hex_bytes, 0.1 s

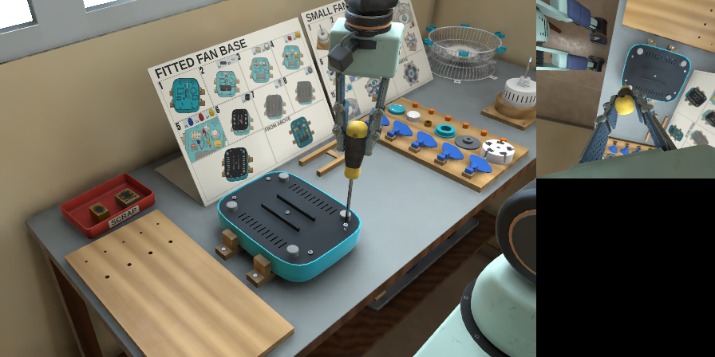R 134 437 699, 0 100 0, -95 0 31, 31. Base. Camera 1469, -1 59 81, 100 1 0

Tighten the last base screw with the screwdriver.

802807808800800800D6F800800800
